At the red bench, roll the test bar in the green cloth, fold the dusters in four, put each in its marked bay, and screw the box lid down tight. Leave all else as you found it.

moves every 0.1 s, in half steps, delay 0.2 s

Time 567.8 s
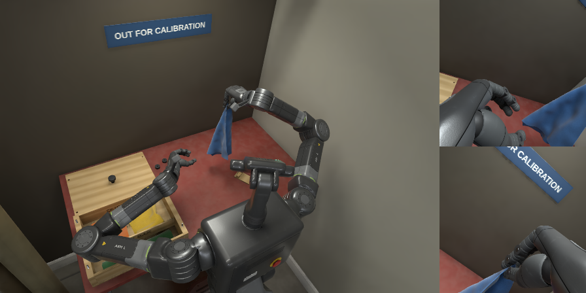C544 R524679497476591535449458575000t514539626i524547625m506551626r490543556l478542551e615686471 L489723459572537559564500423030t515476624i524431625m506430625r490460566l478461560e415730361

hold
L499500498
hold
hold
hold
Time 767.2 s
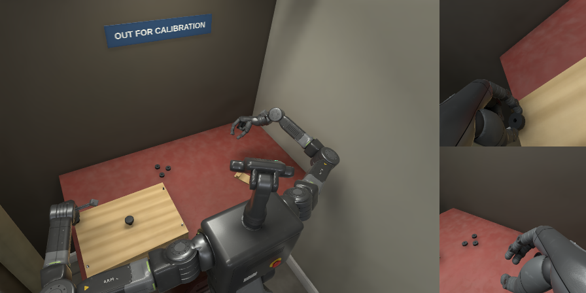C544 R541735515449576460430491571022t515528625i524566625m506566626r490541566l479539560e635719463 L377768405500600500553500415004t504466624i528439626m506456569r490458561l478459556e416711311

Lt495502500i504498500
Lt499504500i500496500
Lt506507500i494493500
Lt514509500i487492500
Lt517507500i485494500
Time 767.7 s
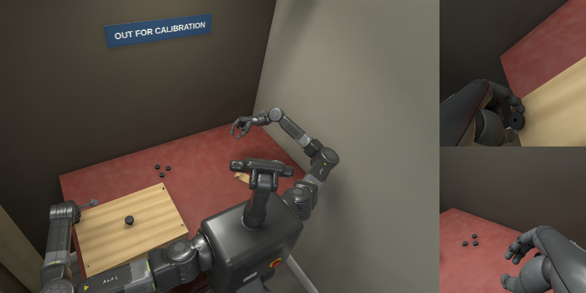C544 R541735515449576460430491571022t515528625i524566625m506566626r490541566l479539560e635719463 L376768405500600500553500415007t498468624i531437626m506456569r490458561l478459556e416711311

Lt512502499i490499499
Lt506493498i496507498
Lt502486497i501514497
Lt501485497i502515497
Lt498487498i502514497
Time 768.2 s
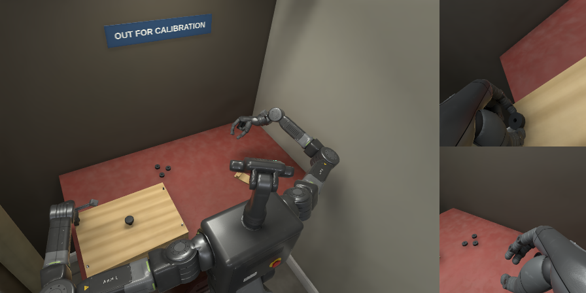C544 R541735515449576460430491571022t515528625i524566625m506566626r490541566l479539560e635719463 L376768405500600500553500415012t516472623i515433625m506456569r490458561l478459556e416711311

Lt497487497i502514496
Lt496487497i503514496
Lt496486497i505515496
Lt496485497i505515496
Lt497483497i504516496
Lt499483497i502516496
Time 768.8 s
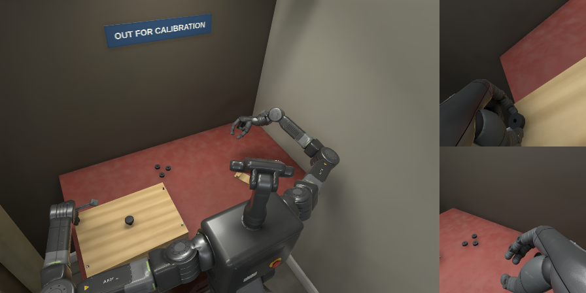C544 R541735515449576460430491571022t515528625i524566625m506566626r490541566l479539560e635719463 L377768405500600500553500415010t512471624i518435626m506456569r490458561l478459556e416711311

Lt500483497i500516495
Lt502483497i498516495
Lt496499500i503502500
Lt495501500i504499500
Lt497503500i503497500
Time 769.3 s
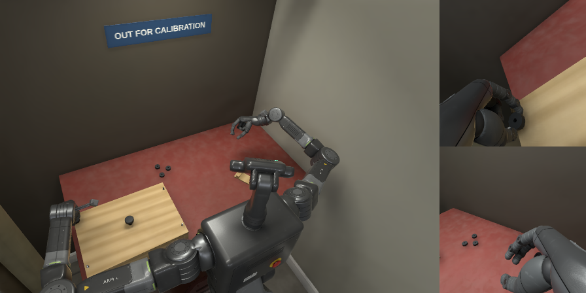C544 R541735515449576460430491571022t515528625i524566625m506566626r490541566l479539560e635719463 L377768405500600500553500415003t502466624i528440626m506456569r490458561l478459556e416711311

Lt503506500i497494500
Lt511508500i490492500
Lt516508500i484493500
Lt514504499i487497499
Lt508497499i493504499
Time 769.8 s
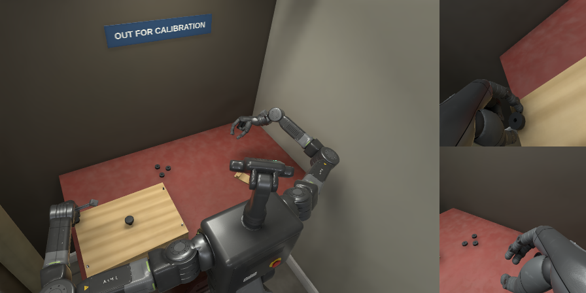C544 R541735515449576460430491571022t515528625i524566625m506566626r490541566l479539560e635719463 L376768405500600500553500415011t503471624i527434626m506456569r490458561l478459556e416711311

Lt503489498i499511498
Lt501485497i502515497
Lt498486497i503515497
hold
Lt497486497i503515496
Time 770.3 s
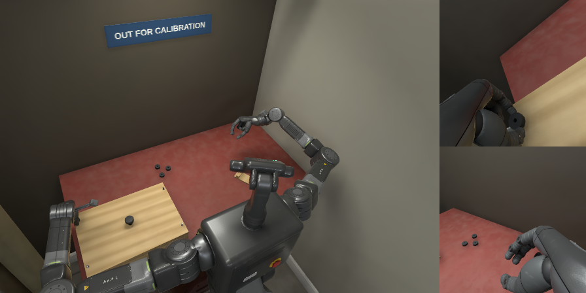C544 R541735515449576460430491571022t515528625i524566625m506566626r490541566l479539560e635719463 L376768405500600500553500415012t515472624i515434625m506456569r490458561l478459556e416711311

Lt497486496i504515495
Lt496484496i504515495
Lt496483496i504516495
Lt497482497i503516496
Lt500482497i502517495
Li500516496
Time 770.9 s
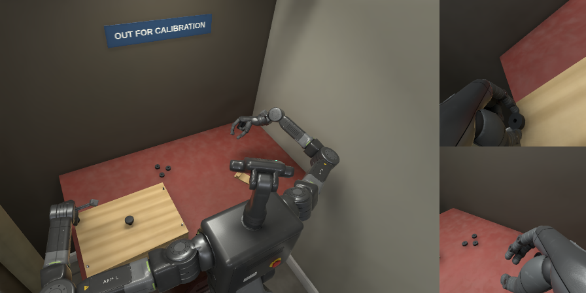C544 R541735515449576460430491571022t515528625i524566625m506566626r490541566l479539560e635719463 L377768405500600500553500415010t508471624i522435626m506456569r490458561l478459556e416711311

Lt497498500i503502500
Lt496501500i504499500
Lt496503500i503498499
Lt500505500i499495500
Lt507508500i492492500
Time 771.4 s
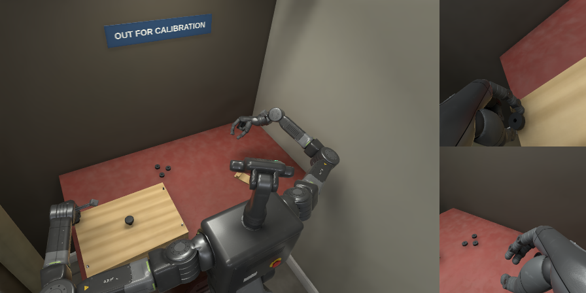C544 R541735515449576460430491571022t515528625i524566625m506566626r490541566l479539560e635719463 L377768405500600500553500415003t500466624i530440626m506456569r490458561l478459556e416711311

Lt515508500i486492500
Lt516506500i485495500
Lt511500500i491501500
Lt505492499i497509499
Lt501486497i501515497
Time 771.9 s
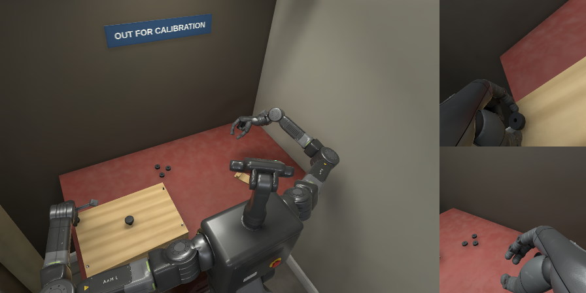C544 R541735515449576460430491571022t515528625i524566625m506566626r490541566l479539560e635719463 L376768405500600500553500415017t512475624i518430625m506456569r490458561l478459556e416711311

Lt497486497i502515497
hold
Li503514496
Lt497487497i504514496
Lt497486496i505514495
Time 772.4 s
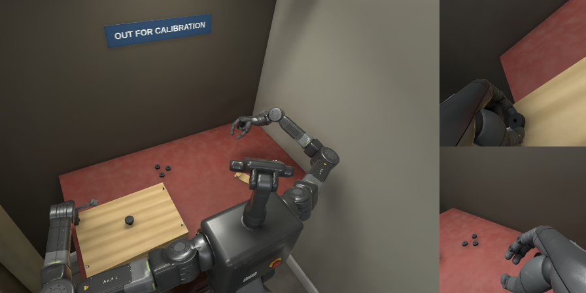C544 R541735515449576460430491571022t515528625i524566625m506566626r490541566l479539560e635719463 L377768405500600500553500415010t515471624i515435626m506456569r490458561l478459556e416711311

Lt497484497i505515496
Lt497483497i504515496
Lt499483497i502516496
Lt501483497
Lt496497500i503503500
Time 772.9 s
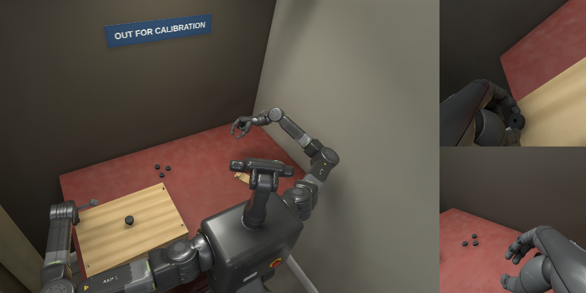C544 R541735515449576460430491571022t515528625i524566625m506566626r490541566l479539560e635719463 L377768405500600500553500415007t507469624i524437626m506456569r490458561l478459556e416711311

Lt496500500i504500500
Lt495502500i505499500
L500500500t498503500i502497499
Lt504507500i495494500
Lt512508500i488492500
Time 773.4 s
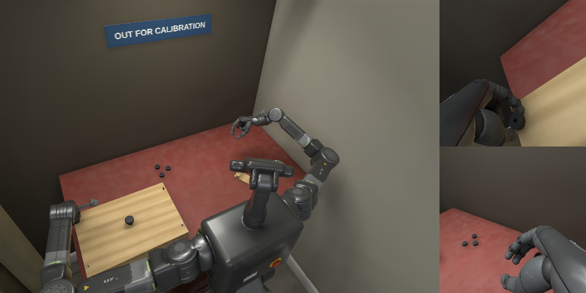C544 R541735515449576460430491571022t515528625i524566625m506566626r490541566l479539560e635719463 L376768405499600500553500415004t499466624i531439626m506456569r490458561l478459556e416711311

Lt516507500i484493500
Lt513503499i488498499
Lt507495499i495505499
Lt503488498i501513498
Lt501485497i502516497
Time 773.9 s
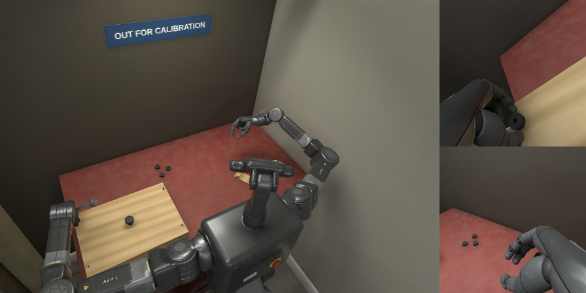C544 R541735515449576460430491571022t515528625i524566625m506566626r490541566l479539560e635719463 L376768405500600500553500415017t514475624i516431625m506456569r490458561l478459556e416712311

Lt498487497
Lt497487497i502513496
Lt497487497i504514496
Lt497486497i505514496
Lt496485497i505515496
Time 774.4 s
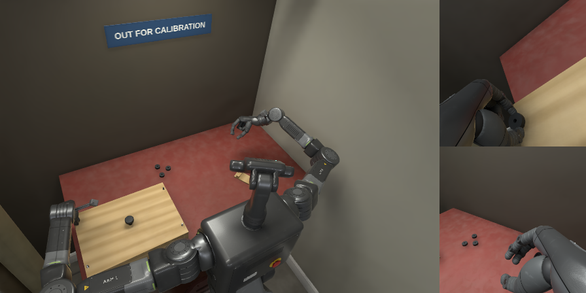C544 R541735515449576460430491571022t515528625i524566625m506566626r490541566l479539560e635719463 L377768405500600500553500415010t514471624i516435625m506456569r490458561l478459556e416712311

Lt497484497i504515496
Lt498483497i502516496
Lt500483497i500516496
hold
Lt496498499i503502499
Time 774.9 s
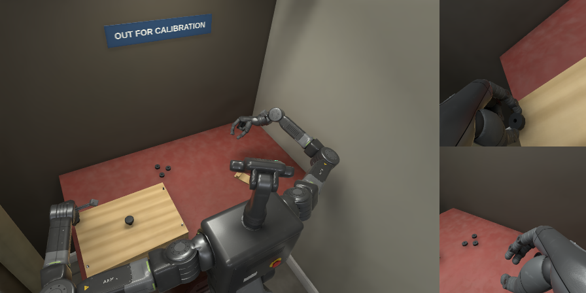C544 R541735515449576460430491571022t515528625i524566625m506566626r490541566l479539560e635719463 L377768405500600500553500415006t505468624i526439626m506456569r490458561l478459556e416712311

Lt495501499i505499499
Lt496502500i504498499
Lt502505500i499495500
Lt509508500i491492500
L502498499t515508500i485492500
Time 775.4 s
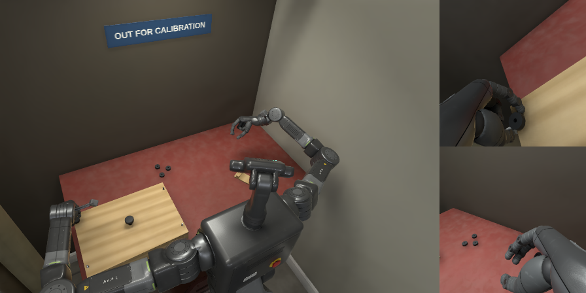C544 R541735515449576460430491571022t515528625i524566625m506566626r490541566l479539560e635719463 L376768405500600500553500415005t498468624i532439625m506456569r490458561l478459556e416712311

Lt515506500i486495500
Lt509498500i492502500
Lt504490498i498510498
Lt501485497i501516497
Lt498487497i502515497
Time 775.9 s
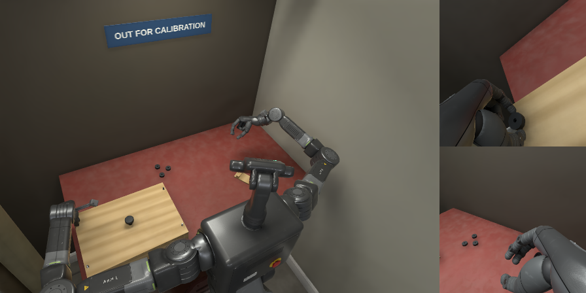C544 R541735515449576460430491571022t515528625i524566625m506566626r490541566l479539560e635719463 L377768405500600500553500415015t516474624i515432625m506456569r490458561l478459556e416712311

Lt498487497
Lt497487497i503514496
Lt497486497i505514496
Lt496485497i505515496
Lt496484497i505515496
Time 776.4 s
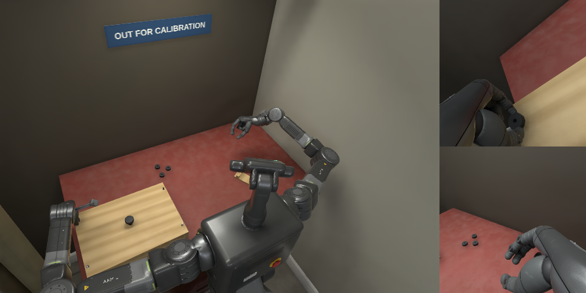C544 R541735515449576460430491571022t515528625i524566625m506566626r490541566l479539560e635719463 L377768405500600500553500415011t514471624i516435626m506456569r490458561l478459556e416712311

Lt497483496i503516495
Lt499483497i502517496
Lt501483497i500517495
Lt495496500i503504500
Lt494499499i504500499
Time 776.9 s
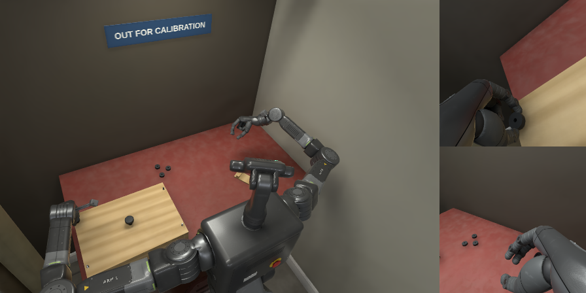C544 R541735515449576460430491571022t515528625i524566625m506566626r490541566l479539560e635719463 L377768405500600500553500415006t505468624i527438626m506456569r490458561l478459556e416711311

Lt494501499i504498499
Lt498504499i500496499
Lt506508500i494493500
Lt514509500i487492500
Lt517507500i485494500
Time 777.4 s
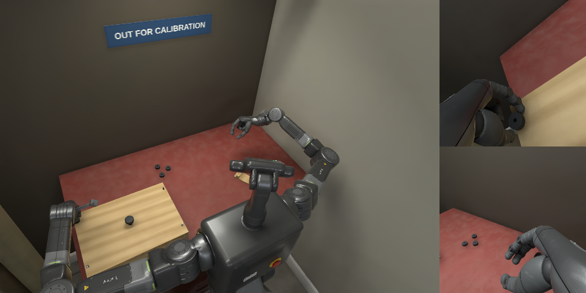C544 R541735515449576460430491571022t515528625i524566625m506566626r490541566l479539560e635719463 L377768405500600500553500415007t499468623i531437625m506456569r490458561l478459556e416712311

Lt512501500i490499500
Lt506493499i496507499
Lt501486498i500514498
Lt500485497i501515497
Lt497487497i502514497
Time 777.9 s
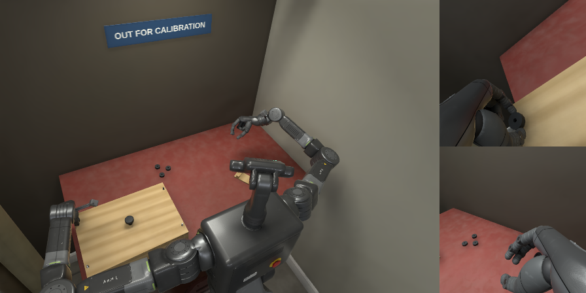C544 R541735515449576460430491571022t515528625i524566625m506566626r490541566l479539560e635719463 L377768405500600500553500415012t517472623i516434625m506456569r490458561l478459556e416712311

Li503514496
Lt496487496i504514496
Lt496486497i505514496
Lt495485497i505515496
Lt495484497i504516496
Lt495483497i502516496
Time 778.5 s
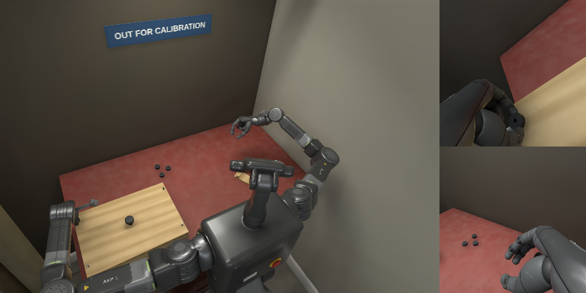C544 R541735515449576460430491571022t515528625i524566625m506566626r490541566l479539560e635719463 L377768405500600500553500415010t514471624i518435625m506456569r490458561l478459556e416712311

Lt496482497i501517496
Li499516495
Lt491497498i504503499
Lt489499498i504500499
Lt492501498i503498499
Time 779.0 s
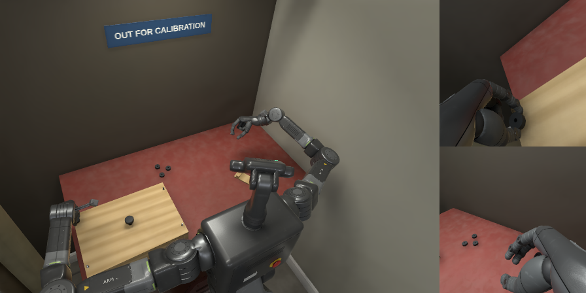C544 R541735515449576460430491571022t515528625i524566625m506566626r490541566l479539560e635719463 L377768405499600500553500415006t508468626i528439626m506456569r490458561l478459556e416711311

Lt502505500i497494500
Lt511508500i490492500
Lt516507500i484493500
Lt514503500i487497500
Lt508497499i493504499
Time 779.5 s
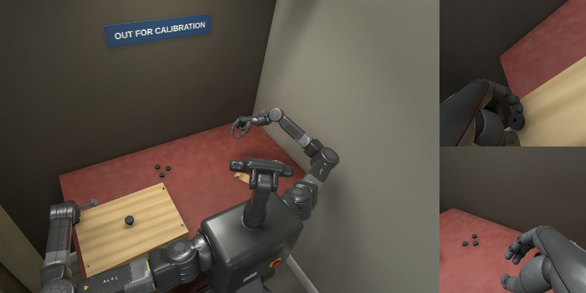C544 R541735515449576460430491571022t515528625i524566625m506566626r490541566l479539560e635719463 L377768405500600500553500415012t503472624i527434625m506456569r490458561l478459556e416712311

Lt503489498i499512498
Lt501485497i502516497
Lt498487497
Lt497487497i503514497
Lt496487497i503514496
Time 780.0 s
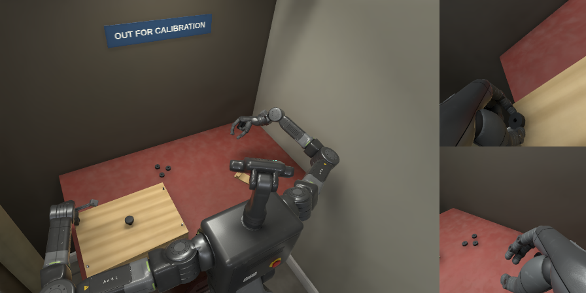C544 R541735515449576460430491571022t515528625i524566625m506566626r490541566l479539560e635719463 L376768405500600500553500415011t517471624i515434625m506456569r490458561l478459556e416712311

Lt495486496i504515495
Lt495485496i505516495
Lt494484496i505516495
Lt493482497i504517496
Li502516496
